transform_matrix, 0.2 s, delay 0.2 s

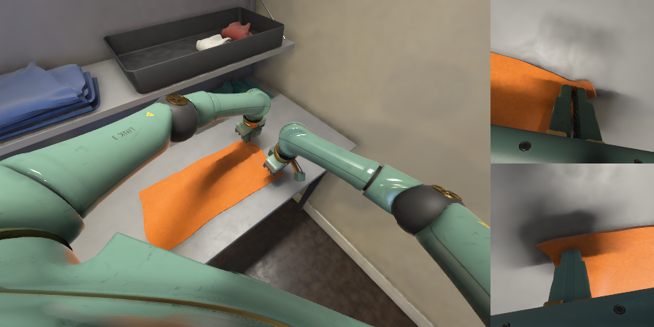R 507 26 17, 10 15 -98, -83 55 0, 0. L 635 167 17, 13 18 -98, 84 -55 1, 5. Base. Head 17 54. Camera 134 21 566, 56 17 -81, 30 -96 0
right matrix: -0.544 -0.833 0.099 0.507 -0.821 0.553 0.145 0.026 -0.176 -0.002 -0.984 0.017; gripper: 0.000
left matrix: 0.535 0.835 0.128 0.635 0.816 -0.550 0.176 0.167 0.217 0.010 -0.976 0.017; gripper: 0.005
base: 0.000 0.000 0.000
head: 0.300 0.948

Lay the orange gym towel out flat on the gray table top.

right matrix: -0.544 -0.833 0.099 0.506 -0.821 0.553 0.145 0.026 -0.176 -0.002 -0.984 0.018; gripper: 0.015
left matrix: 0.535 0.835 0.127 0.634 0.816 -0.550 0.175 0.169 0.216 0.010 -0.976 0.016; gripper: 0.014
